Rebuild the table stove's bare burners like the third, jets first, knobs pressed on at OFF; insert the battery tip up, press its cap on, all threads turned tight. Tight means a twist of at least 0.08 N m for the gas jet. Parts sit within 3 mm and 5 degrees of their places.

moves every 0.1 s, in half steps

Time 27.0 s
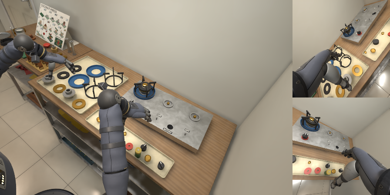C545 R494649364500600500583500555096t515488623i521606624m504606625r487607622l472604602e483640281 L397649434500600500416500445096t515512623i521394624m504394625r488393622l472396602e311648425

hold
hold
Li501500500r500511501l500502501
Li502500500m501500500r500542494l502524507
Li502500500m502500500r502563467l506554496
Lr503549448l507560468
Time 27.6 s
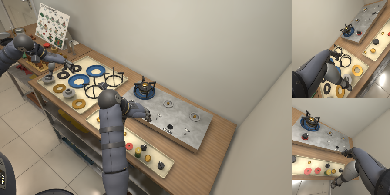C545 R494649364500600500583500555096t515488623i521606624m504606625r487607622l472604602e483640281 L397649434500600500416500445096t515512623i523394624m505394625r489451601l476440605e311648425

Lr502521458l504536455
Ll501510466
Ll500500487
Lt500499500i500502501m500501500r500499495l501499494
L510512500500498500500t500491501i500512501m500509500r500499496
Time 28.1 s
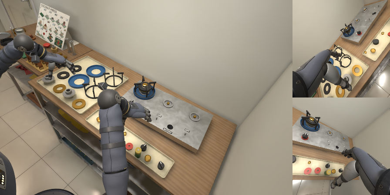C545 R494649364500600500583500555096t515488623i521606624m504606625r487607622l472604602e483640281 L397649434500600500417500445096t515511623i523396625m506395625r490460567l479461561e311648425

L527530501500492500500t500489501i500514501m500512500
L553546503500486500500t500486501i501511500m500512500
L583558503500482500500t500488500i501510500m500512500
L601564500500480500500t500488500i500511500m500512500
L606564496500480500500t500487500i500511500m500512500
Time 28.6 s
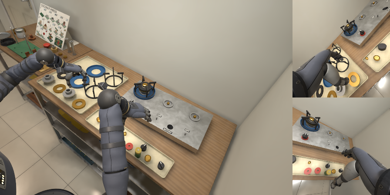C545 R494649364500600500584500555096t515488623i521606624m504606625r487607622l472604602e483640281 L417664434500600499426499433059t515491624i524418626m506415625r490460566l479461560e329658428

L603568494501480498500t500488500i500511500m500512500
L597572492501480498500t500490500i500512500m500512500
L590580491500482500500t500491500i500506500m500510500
L585590492500482500500t500498500i500505500m500505500
L567592491503484500500t500497500m500503500
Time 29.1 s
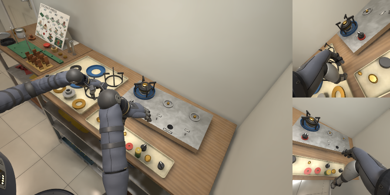C545 R494649364500600500584500555096t515488623i521606624m504606625r487607622l472604602e483640281 L442686432499600499439499421033t515478625i524430626m506430625r490460566l479461560e353671424

L545590494501488498500t500496499i500504499m500503499
L522576497t501481495i499510497m500510497r500500497l500500498
L506556499501498498500t500495499i500503499m500502499r500500499l500500499
L500532500t500504501i500497501m500497501r500500501l500500501
L500512500l500500501
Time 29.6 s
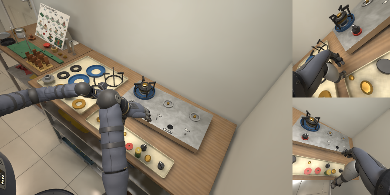C545 R494649364500600500583500555096t515488623i521606624m504606625r487607622l472604602e483640281 L447701432500600500442500419024t515472623i524434625m506433625r490460566l479461559e356678420

hold
hold
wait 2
L500502500
L501516498500498500500
L501530498
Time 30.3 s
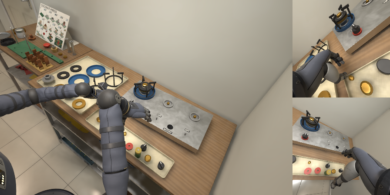C545 R494649364500600500584500555096t515488623i521606624m504606625r487607622l472604602e483640281 L447702432500600500442500418028t515475624i524432625m506432625r490460566l479461559e355679419

L500532500
L500526500
L500518500
L498512499
L495506494
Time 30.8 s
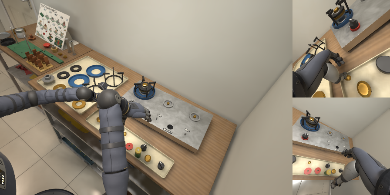C545 R494649364500600500584500555096t515488623i521606624m504606625r487607622l472604602e483640281 L447709431500600500443500418028t515475624i524432625m506432625r490460566l479461559e354681418

L491504488
L491504485
L489504484t499502501
L489504484t499503501
L488504486
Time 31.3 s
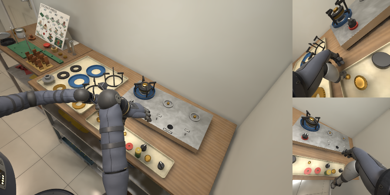C545 R494649364500600500583500555096t515488623i521606624m504606625r487607622l472604602e483640281 L445709428501600500443500418025t515471624i524432625m506432625r490460566l479461559e352682418

L492504491t500505501
L497502498t500506501
L502498501t500506502
L503492502t500506501
L502482501t500504501
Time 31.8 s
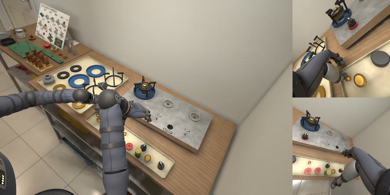C545 R494649364500600500584500555096t515488623i521606624m504606625r487607622l472604602e483640281 L444708427500600500443500418030t515477625i524432625m506432625r490460566l479461559e352682418

L500474500t500499500
L500482500t500497499
hold
L500498500
Lt500499500
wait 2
Lt500501500i500497500
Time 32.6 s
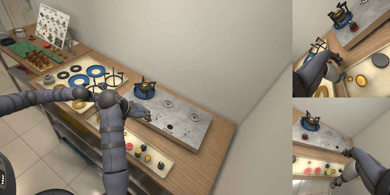C545 R494649364500600500583500555096t515488623i521606624m504606625r487607622l472604602e483640281 L444704428500600500443500418028t515475624i524432625m506432625r490460566l479461559e353681418

Lt500509501i499488502m500507496
Lt499522502i496476502m499521477
Lt500531500i494470499m500523462
Lt500527497i494476496m499512461
Lm501504474
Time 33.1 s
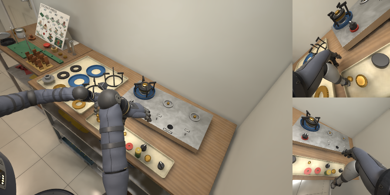C545 R494649364500600500583500555096t515488623i521606624m504606625r487607622l472604602e483640281 L444704428500600500443500418063t515505625i518399626m505456586r490460566l479461559e353681418

Li497495498m501502491
Lm501501496
hold
Lt500494501i500502501
L497490498500506500500t500485501i500511502
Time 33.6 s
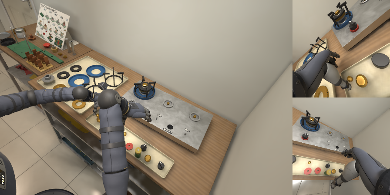C545 R494649364500600500584500555096t515488623i521606624m504606625r487607622l472604602e483640281 L444704427500600500442500419066t515508624i515396624m506457575r490460566l479461559e353681418

L495478494500516500500t500485501i500511502
L489478484500534500500t500488500i500513500e472478516
L483488477500550500500t500488500i500511500
L480496474500554500500t500486500i500510500
L480502477500550500500t500487500i500512500
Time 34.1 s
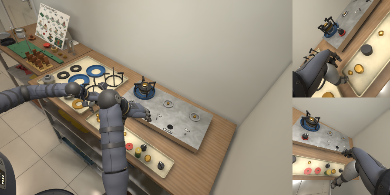C545 R494649364500600500583500555096t515488623i521606624m504606625r487607622l472604602e483640281 L440701422500600501415500447034t515485625i515416626m506457575r490460566l479461559e344676422

L487510485497536500500t500490500i500511500
L493518492497518500500t500491500i500512500
L498516496500508500500t500497500
Lt502486496i502517496m500500498r500500498l500500499
Lt501497500i500505500m500500499r500500499l501500500
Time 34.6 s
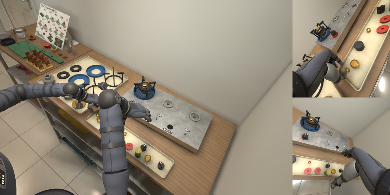C545 R494649364500600500584500555096t515488623i521606624m504606625r487607622l472604602e483640281 L439704421500600500409500459008t516470623i516437624m506457574r490460565l478461559e339676422

Lt501487496i501514496m500500499r500500499l500500499
Lt499505501i499496501m500500501r500500501l500500501
Lt499504501
L500500500
L500514500500504500500t500502501
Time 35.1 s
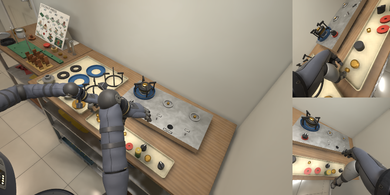C545 R494649364500600500583500555096t515488623i521606624m504606625r487607622l472604602e483640281 L439704421500600500409500459012t515472624i515434625m507457574r490460566l478461560e339676422

L498530499500508500500
L498536499500506500500
L500532500
L500520500
hold
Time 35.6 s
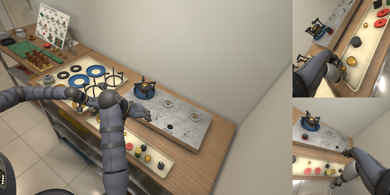C545 R494649364500600500583500555096t515488623i521606624m504606625r487607622l472604602e483640281 L439711421500600500407500462013t515473624i515434625m507457574r490460566l478461560e337678421

L500502500
hold
Lt500497500i499501500
Lt500494500i500503500
hold
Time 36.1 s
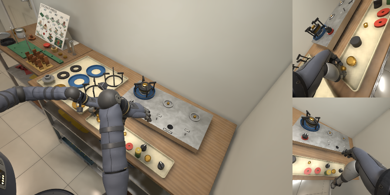C545 R494649364500600500583500555096t515488623i521606624m504606625r487607622l472604602e483640281 L439712421500600500407500462008t515469624i515436625m507457574r490460566l478461560e337678421

Lt500496500i500504500
Lt500496500
Lt500499500i500501500
Lt501494498i501506498m500500498r500500498l501500499
Lt501488496i502511496m500500497r500500497l501500497
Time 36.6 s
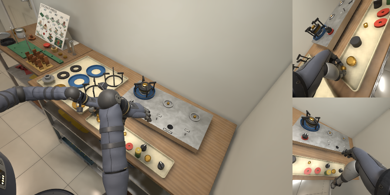C545 R494649364500600500584500555096t515488623i521606624m504606625r487607622l472604602e483640281 L439712421500600500407500462005t515467624i515438625m507457573r490460565l479461559e337678421

Lt501486495i502512496m500500497r500500497
Li502512496m500500497r500500497l501500497
Lm500500497r500500497
Lm500500497r500500497l501500498
Lt502487496m500500497r500500497l500500498
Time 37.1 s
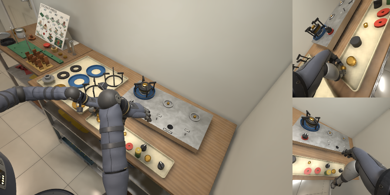C545 R494649364500600500584500555096t515488623i521606624m504606625r487607622l472604602e483640281 L439712421500600500407500462003t515466624i516438625m507456568r490460561l479461555e337678421

L498498499
L498486499m500500497r500499497l500500498
L500472500
L501456498m500500497l500499498
L501444498
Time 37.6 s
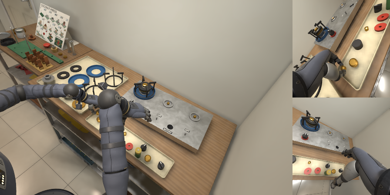C545 R494649364500600500584500555096t515488623i521606624m504606625r487607622l472604602e483640281 L439704420500600500407500462004t515466624i516438625m507456564r490460557l479460552e338676422

L500432500m500499498r499499499l500499499
L500426500
L500428500
L501436498r500498499l500499499
L501448498
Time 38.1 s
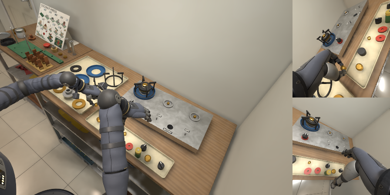C545 R494649364500600500584500555096t515488623i521606624m504606625r487607622l472604602e483640281 L439686420500600500407500462004t515466624i516438625m507455563r490458556l478459551e343670425

L500456500
L499466502
L500476500
L500486500
hold
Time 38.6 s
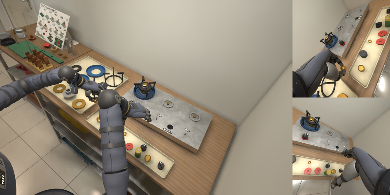C545 R494649364500600500583500555096t515488623i521606624m504606625r487607622l472604602e483640281 L439679421500600500407500462004t515466624i516438625m507455563r490457556l478459551e346667426

hold
hold
B505500497
B517500490
L503502500 B530500482
B542499475
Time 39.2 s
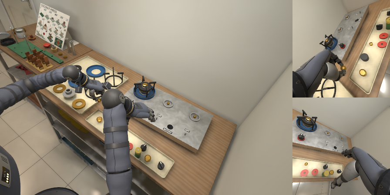C545 R501648364501600500585499553096t515488623i521606624m504606625r487607622l472604602e489640281 L447678422501600500407501465004t515466624i516438625m507455563r490457556l478459551e355667430

R512506501 L510506503499502502500 B551499470
B558498467
B561498465
B560498466
B556498469
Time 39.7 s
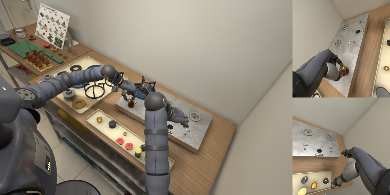C545 R534649361500600500590500543096t515488623i521606624m504606625r487607622l472604602e513640280 L486679425500600500403500476004t515466624i516438625m507455563r490457556l478459551e400667445

B549499472
B539499478
B527499484
R491496498 L491496498 B514500492
B503500494
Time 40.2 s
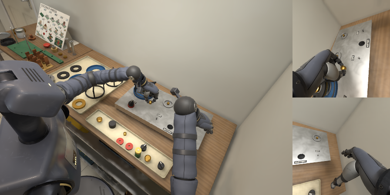C545 R559649357500600500594500535096t515488623i521606624m504606625r487607622l472604602e528640278 L517679425499600500401499485004t515466624i516438625m507455563r490457556l478459551e428667451

B499500482
L497496498 B499500463
B500500447
R509504492 B500500438
L504500495 B500500437
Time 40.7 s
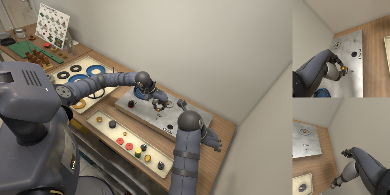C545 R562649334500600500598500520096t515488623i521606624m504606625r487607622l472604602e521640261 L531679408500600500400500500004t515466624i516438625m507455563r490457556l478459551e447667447

B500500443
B500500454
B500500470
R501500506 L499500504 B500500488
L498500506
